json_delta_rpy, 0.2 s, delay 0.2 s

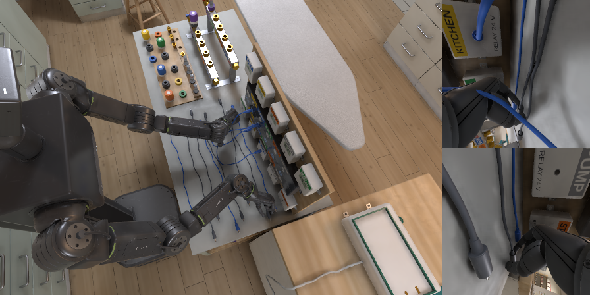R 613 -244 10, -1 -75 -67, 100 -1 0, 12, tips 12 22 105, 13 57 105, 6 36 62, -8 34 55, -18 33 50. L 612 224 11, -1 74 -67, -100 -1 0, 9, tips 11 -24 105, 13 -54 105, 5 -37 63, -8 -34 55, -18 -33 50. Base. Camera 381 -347 1046, 13 38 -92, 95 -31 0

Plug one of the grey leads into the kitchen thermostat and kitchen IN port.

{"right": {"grip": 0.14, "thumb": {"thumb_x": 0.3, "thumb_y": 1.0, "thumb_z": 0.0}}, "left": {"position": {"x": 2.2, "y": -0.5, "z": -1.9}, "thumb": {"thumb_x": 1.0, "thumb_y": 0.4, "thumb_z": 0.1}, "index": {"index_x": 0.7, "index_y": 0.2, "index_z": 0.9}}}
